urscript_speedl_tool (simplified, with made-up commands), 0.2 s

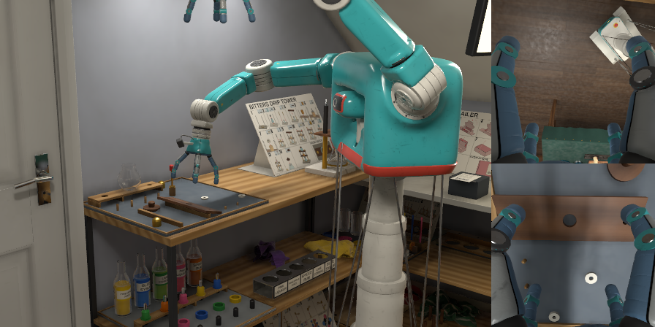R -159 531 1978, -14 97 -17, -9 16 98, 121, tips 0 -67 123, 67 0 123, 0 67 123, -67 0 124. L -58 28 1496, 0 100 0, -14 0 99, 126, tips 0 73 123, 73 0 123, 0 -73 123, -73 0 123. Base. Camera 1493, 0 24 97, 100 0 0

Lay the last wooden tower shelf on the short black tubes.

right: speedl(in_tool([0.040, -0.078, 0.125, 0.02, 0.06, -0.01]), a=5)
right: rq_move(9)
right: set_thumb([0.000, 0.000, 0.000])
right: set_index([0.000, 0.000, 0.000])
right: set_middle([0.000, 0.000, 0.000])
right: set_ring([0.000, 0.000, 0.000])
left: speedl(in_tool([0.000, 0.000, 0.000, 0.00, 0.00, 0.00]), a=5)
left: rq_move(0)
left: set_thumb([0.000, 0.000, 0.000])
left: set_index([0.000, 0.000, 0.000])
left: set_middle([0.000, 0.000, 0.000])
left: set_ring([0.000, 0.000, 0.000])
set_base([0.000, 0.000, 0.00])
